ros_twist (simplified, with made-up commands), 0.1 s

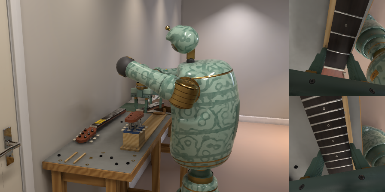R 338 -469 99, 0 11 -99, -100 2 0, 53. L 346 -137 156, 1 12 -99, -100 2 0, 44. Base. Camera -90 1447 606, 25 -94 -22, -97 -26 1

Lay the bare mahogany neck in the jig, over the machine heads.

right_twist: {linear: {x: -0.004, y: -0.001, z: -0.002}, angular: {x: 0.00, y: 0.00, z: 0.00}}
right_gripper: {position: 0.043}
left_twist: {linear: {x: 0.002, y: 0.000, z: -0.006}, angular: {x: 0.00, y: 0.00, z: 0.00}}
left_gripper: {position: 0.033}
cmd_vel: {linear: {x: 0.000, y: 0.000}, angular: {z: 0.00}}
